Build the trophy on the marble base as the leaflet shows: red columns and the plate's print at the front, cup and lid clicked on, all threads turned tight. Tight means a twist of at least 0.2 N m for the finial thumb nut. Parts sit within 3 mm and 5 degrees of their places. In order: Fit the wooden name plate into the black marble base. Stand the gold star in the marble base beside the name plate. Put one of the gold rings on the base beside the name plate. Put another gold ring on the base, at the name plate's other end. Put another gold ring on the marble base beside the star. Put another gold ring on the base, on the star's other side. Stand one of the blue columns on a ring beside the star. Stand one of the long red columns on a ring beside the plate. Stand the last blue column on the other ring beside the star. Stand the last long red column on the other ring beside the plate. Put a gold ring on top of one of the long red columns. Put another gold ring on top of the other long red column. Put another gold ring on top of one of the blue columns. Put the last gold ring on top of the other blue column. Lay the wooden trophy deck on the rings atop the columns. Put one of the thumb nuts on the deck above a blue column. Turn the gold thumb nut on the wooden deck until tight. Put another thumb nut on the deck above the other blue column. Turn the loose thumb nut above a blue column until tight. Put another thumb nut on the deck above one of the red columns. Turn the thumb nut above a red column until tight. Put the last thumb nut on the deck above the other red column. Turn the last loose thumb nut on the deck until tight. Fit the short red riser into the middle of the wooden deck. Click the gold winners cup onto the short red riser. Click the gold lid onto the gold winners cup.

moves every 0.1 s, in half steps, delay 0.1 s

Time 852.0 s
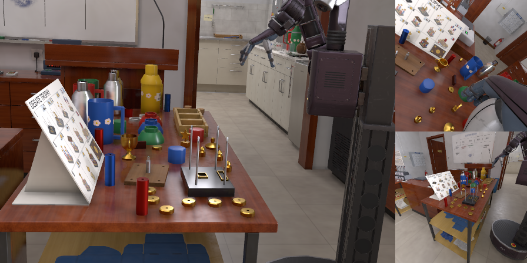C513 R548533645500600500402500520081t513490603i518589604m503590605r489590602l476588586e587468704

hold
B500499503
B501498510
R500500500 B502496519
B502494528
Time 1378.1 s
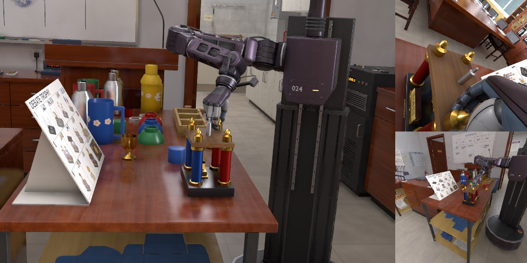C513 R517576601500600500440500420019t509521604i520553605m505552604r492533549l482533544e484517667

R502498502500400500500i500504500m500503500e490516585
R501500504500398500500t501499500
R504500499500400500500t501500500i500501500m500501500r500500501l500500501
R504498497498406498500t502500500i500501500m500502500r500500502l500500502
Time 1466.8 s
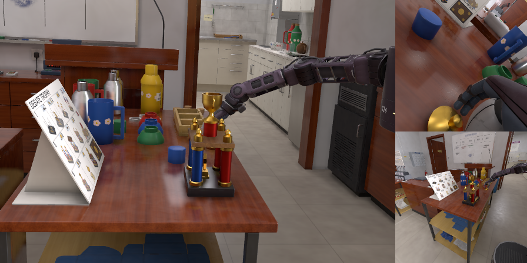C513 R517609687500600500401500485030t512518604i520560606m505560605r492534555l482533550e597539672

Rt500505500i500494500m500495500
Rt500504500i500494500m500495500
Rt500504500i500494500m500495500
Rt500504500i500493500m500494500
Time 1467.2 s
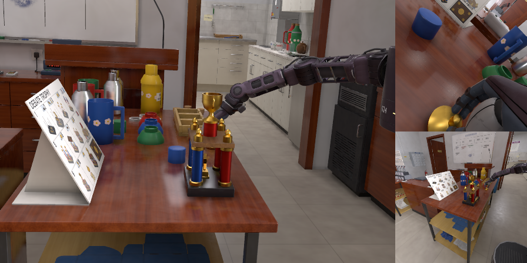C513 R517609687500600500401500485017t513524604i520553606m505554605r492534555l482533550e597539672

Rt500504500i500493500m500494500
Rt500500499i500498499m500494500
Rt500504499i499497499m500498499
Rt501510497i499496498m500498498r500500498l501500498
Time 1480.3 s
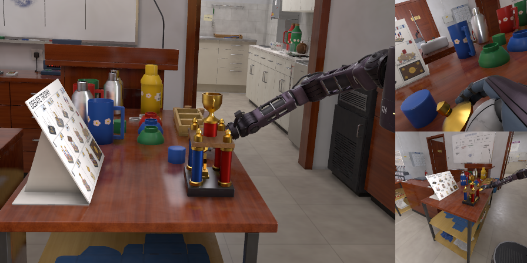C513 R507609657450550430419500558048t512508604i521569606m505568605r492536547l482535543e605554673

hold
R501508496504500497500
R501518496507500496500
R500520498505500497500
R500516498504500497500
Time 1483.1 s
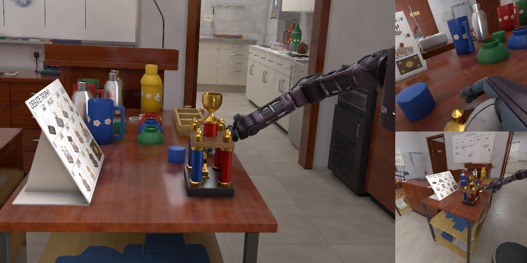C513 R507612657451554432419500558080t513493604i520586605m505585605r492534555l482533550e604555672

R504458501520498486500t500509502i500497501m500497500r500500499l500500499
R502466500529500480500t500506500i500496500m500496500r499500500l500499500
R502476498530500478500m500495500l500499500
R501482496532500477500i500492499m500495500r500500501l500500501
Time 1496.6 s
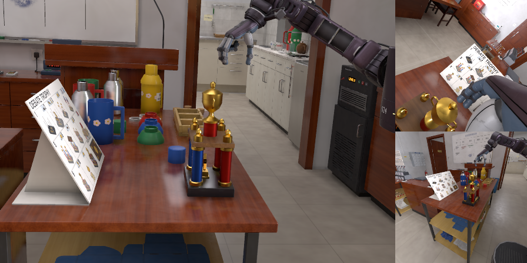C513 R526526586501600499405500468056t513505604i520574605m506574605r491534556l482532550e585493650

R512496500
hold
hold
hold
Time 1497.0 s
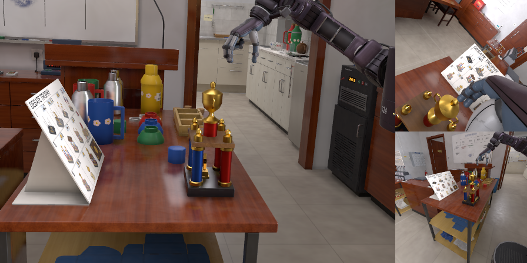C513 R530525587501600499405500468060t513503605i520576605m506576605r491534556l482532550e587491652

hold
hold
hold
hold
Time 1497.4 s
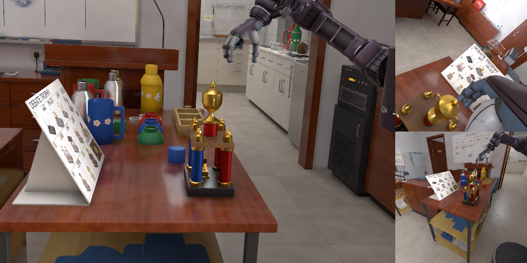C513 R530525587501600499405501468060t513503605i520576605m506576605r491534556l482532550e587491652

hold
hold
hold
hold
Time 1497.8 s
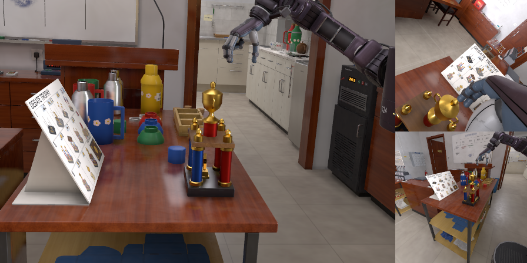C513 R530525587501600499405501468060t513503605i520576605m506576605r491534556l482532550e587491652

done
